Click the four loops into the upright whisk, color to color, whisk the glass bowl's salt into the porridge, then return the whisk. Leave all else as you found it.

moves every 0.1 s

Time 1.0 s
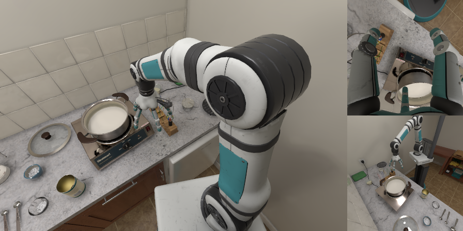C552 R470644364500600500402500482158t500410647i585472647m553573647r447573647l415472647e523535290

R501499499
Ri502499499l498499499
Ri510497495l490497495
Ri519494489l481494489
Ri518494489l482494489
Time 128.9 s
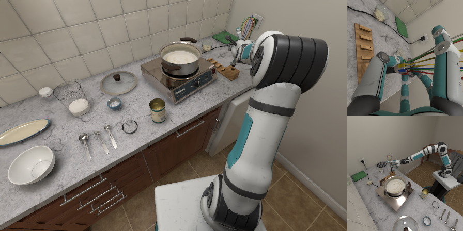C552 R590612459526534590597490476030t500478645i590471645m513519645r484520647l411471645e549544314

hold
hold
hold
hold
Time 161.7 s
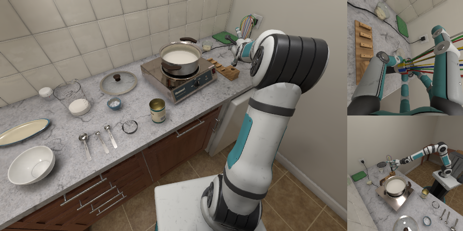C552 R590612459526536589596487477030t500477645i589470645m513519645r485519646l411471645e549545314

R501507499t498523486
Rt498523486
R500498498t498523486
Rt498523486
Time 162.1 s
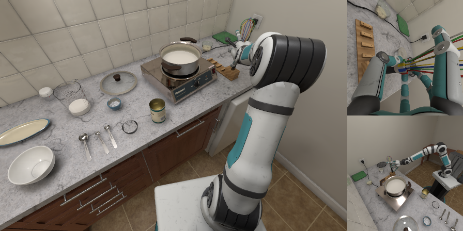C552 R590614459526536589596488476030t500477645i589470645m513519645r485519646l411471645e550545315

Rt498523486
Rt498523486
R500500499t498523486
R500503499501500500500t498523486
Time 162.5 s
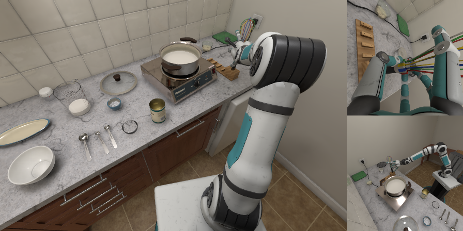C552 R590614459526536589596488477030t500477645i589470645m513519645r485519646l411471645e550545315

R500504499502500500500t497523486
R501504499502500500500t497523486
R501504499t497523486
R500505499t497523486
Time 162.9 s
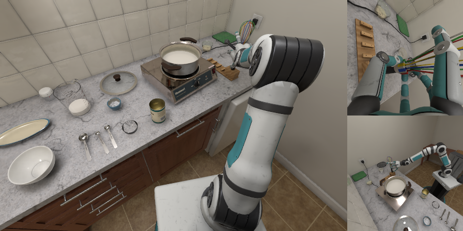C552 R590617459526534590596489476030t500477645i589470645m513519645r485519646l411471645e550546316

R500505499t497523486
R500505499t497523486
Rt497523486
Rt497523486
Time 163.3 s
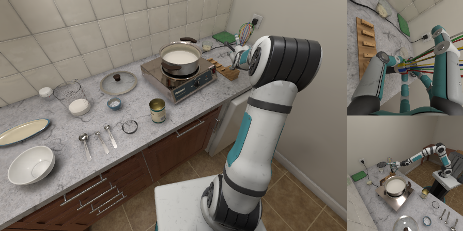C552 R590619459526534590596489476030t500477645i589470645m513519645r485519646l411471645e550547317

Rt497523486m485490491
Rt497523486
R500499499t497523486
R500505498t497523486
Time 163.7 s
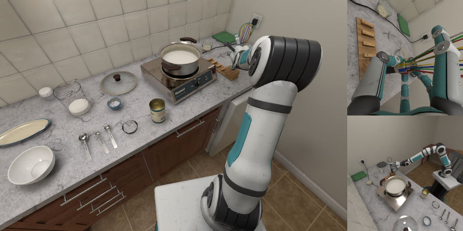C552 R590619459526534590596489476030t500477645i589470645m513519645r485519646l411471645e550547317

R500513498501500500500t497523486
R500518499t497523486
R500518499t497523486
R499515498t497523486
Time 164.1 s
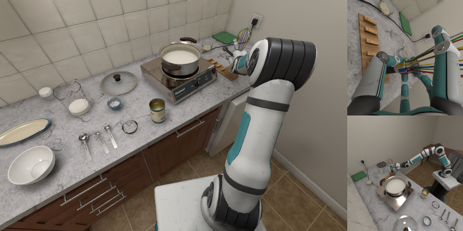C552 R590627459526534590596489476030t500477645i589470645m513519645r485519646l411471645e551549320

R500510498t497523486
R500506499t497523486
R500502499t497523486
Rt497523486
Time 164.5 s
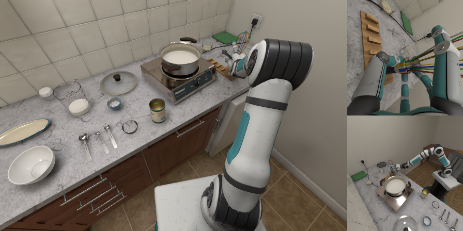C552 R590630459526533591596489476030t500478645i589470645m513519646r485519646l411471645e551550322

Rt497523486
Rt498520489m487491493r522474477
Rt499509496m494496497r511488492
Rt500499500i500500501m499500500r500500501
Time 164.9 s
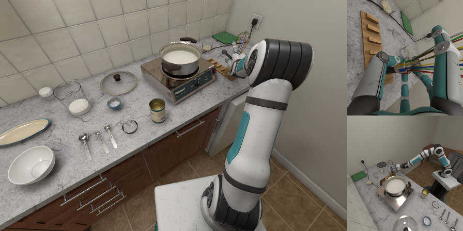C552 R590630459526533591596489476031t500477645i589470645m513519646r485519646l411471645e551550322

Ri500499500m500501500r500501500
Rt500499500i499500500
Ri499501500m500500499r500500499
Rt500498500i503500498m501502499r499502499l497499499
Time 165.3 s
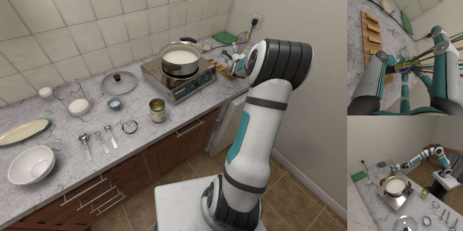C552 R590630459526534590596489476035t500475646i588470646m515521646r484521647l411471645e551550322

Rt500493500i509498496m503505499r496505499l492497496
Rt500488500i513496492m506508500r494508499l488496493
Rt500492501i513496492m506508501r496506501l487496492
Ri514496489m503504501r498503501l488496492
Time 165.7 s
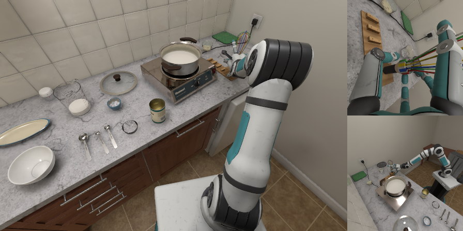C552 R590630459526534590596489476053t500465646i600467639m520528646r479528646l401467639e551550322

Ri511497491l491497494
Rt500498500i509498493m501501500r499501500l493498494
R498498492t500495500i505499496m503504500r497504500l493498495
R496498483t500499500m500501500r500501500
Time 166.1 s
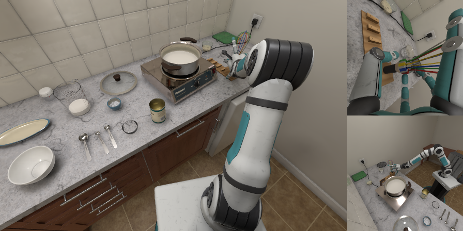C552 R590630457526534590596489476057t500463646i612464630m522530646r478529647l391464632e551549321

R493495475t500497500m502502500r498503500
R492491469t500495500m503504500r497505500
R490484464499500500500t500491500m505507500r495507500
R489479460t500489500m507509500r494509500
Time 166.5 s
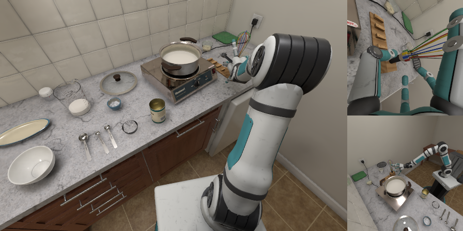C552 R586626445526534590596489476069t500457646i612464630m525534646r475534647l387463629e548542311

R488476459t500489500m507510500r493509500
R489477460t500489500m507510500r493510500
R491481467t500489500m507509500r493510500
R494486476
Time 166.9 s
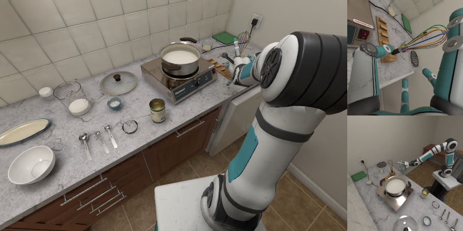C552 R581617429526534590596488476096t500444647i612464629m533545647r467545647l387463629e544535294

R497492487
hold
hold
hold
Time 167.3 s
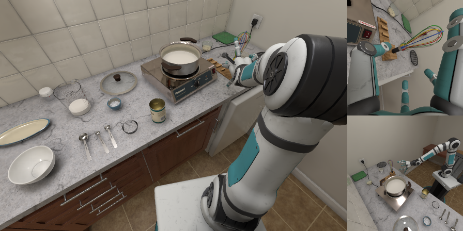C552 R580615425526534590596488476104t500440646i612464629m535548646r465549647l387463629e543534290

hold
hold
hold
hold
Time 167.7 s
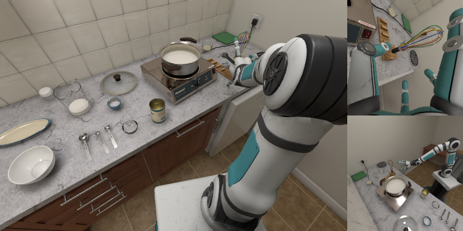C552 R581615425526534590596488476104t500440646i612464629m535548646r465549647l387463629e543534290

hold
hold
hold
hold
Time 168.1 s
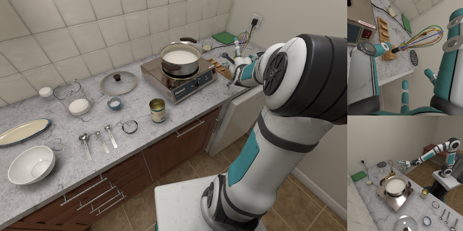C552 R581615425526534590596488476104t500440646i612464629m535548646r465549647l387463629e543534290

hold
hold
hold
hold
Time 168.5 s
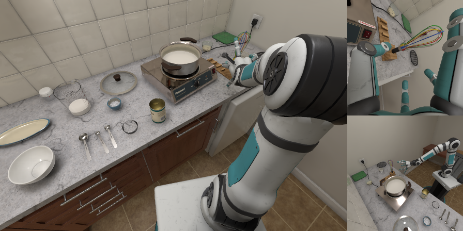C552 R581615425526534590596488476104t500440646i612464629m535548646r465549647l387463629e543534290

hold
hold
hold
hold
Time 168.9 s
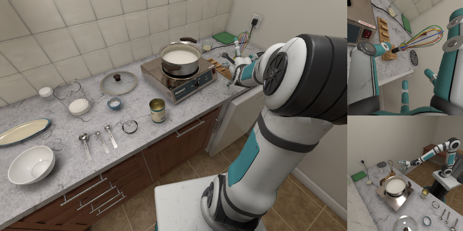C552 R581615425526534590596488476104t500440646i612464629m535548646r465549647l387463629e543534290

hold
hold
hold
hold
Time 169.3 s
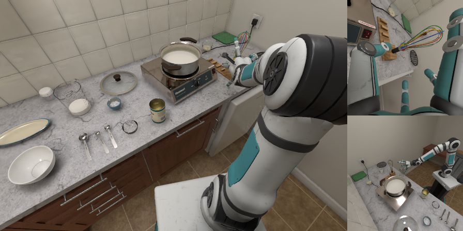C552 R581615425526534590596488476104t500440646i612464629m535548646r465549647l387463629e543534290

hold
hold
hold
hold
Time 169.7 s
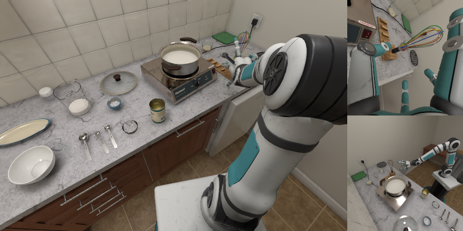C552 R581615425526534590596488476104t500440646i612464629m535548646r465549647l387463629e543534290

hold
hold
hold
hold
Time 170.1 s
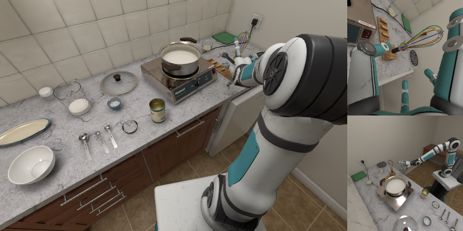C552 R581615425526534590596488476104t500440646i612464629m535548646r465549647l387463629e543534290

hold
hold
hold
hold
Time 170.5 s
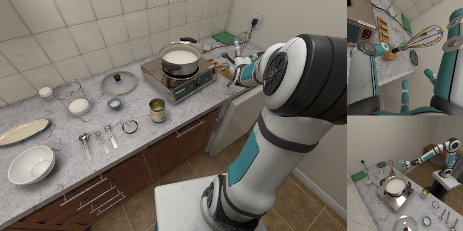C552 R581615425526534590596488476104t500440646i612464629m535548646r465549647l387463629e543534290

hold
hold
hold
hold
